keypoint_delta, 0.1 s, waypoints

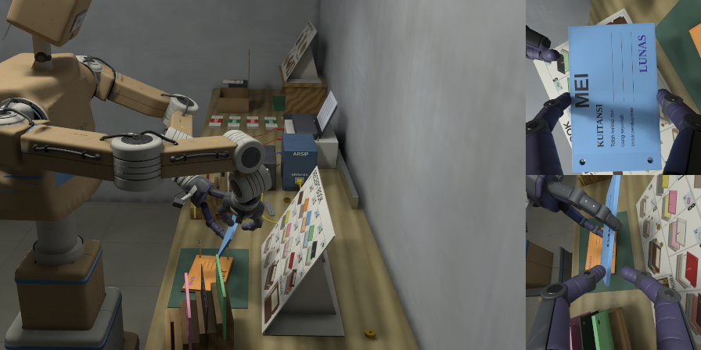R -43 627 1243, -12 74 66, 97 23 -9, 17, tips 0 -17 146, 0 16 146. L -63 673 1339, 72 54 -44, -37 83 41, 99, tips 0 59 146, 0 -57 147. Base. Camera 859, 1 37 93, 100 -2 0

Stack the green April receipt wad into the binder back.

R459498433544531475555509476i500500500 L499508511438513480475562502t500486501i500520500 B500500500
